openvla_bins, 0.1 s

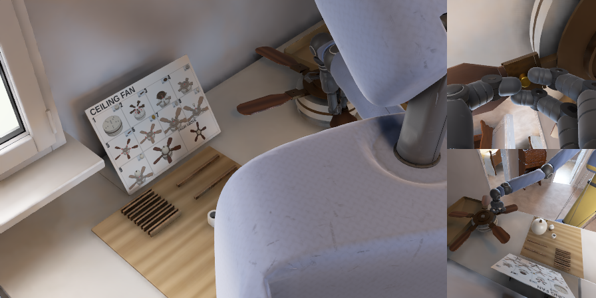R 393 -141 1759, 35 66 66, 29 -75 59, 0, tips 0 -12 158, 15 17 161, -15 -3 155. Base. Camera 1996, -3 -75 -66

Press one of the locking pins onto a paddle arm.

128 128 128 128 128 127 0 128 128 128 128 128 128 128 128 128 128 128 128
